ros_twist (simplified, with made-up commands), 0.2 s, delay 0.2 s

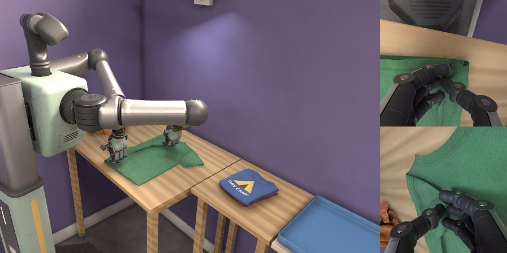R 599 -168 40, 26 53 -81, -28 -76 -59, 0, tips 0 -6 143, 23 3 145, 0 12 147, -23 3 144. L 308 -71 29, 3 25 -97, 9 96 26, 0, tips 0 6 143, 23 -2 144, 0 -11 147, -23 -4 144. Base. Camera -514 -985 788, 77 47 -43, 55 -84 6

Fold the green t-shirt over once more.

right_twist: {linear: {x: -0.002, y: -0.011, z: -0.006}, angular: {x: 0.00, y: 0.00, z: 0.00}}
right_gripper: {position: 0.000}
right_thumb: {thumb_x: 0.000, thumb_y: 0.000, thumb_z: 0.000}
right_index: {index_x: 0.000, index_y: 0.000, index_z: 0.000}
right_middle: {middle_x: 0.000, middle_y: 0.000, middle_z: 0.000}
right_ring: {ring_x: 0.000, ring_y: 0.000, ring_z: 0.000}
left_twist: {linear: {x: -0.004, y: -0.019, z: -0.003}, angular: {x: -0.06, y: 0.02, z: 0.00}}
left_gripper: {position: 0.000}
left_thumb: {thumb_x: 0.000, thumb_y: 0.000, thumb_z: 0.000}
left_index: {index_x: 0.000, index_y: 0.000, index_z: 0.000}
left_middle: {middle_x: 0.000, middle_y: 0.000, middle_z: 0.000}
left_ring: {ring_x: 0.000, ring_y: 0.000, ring_z: 0.000}
cmd_vel: {linear: {x: 0.000, y: 0.000}, angular: {z: 0.00}}
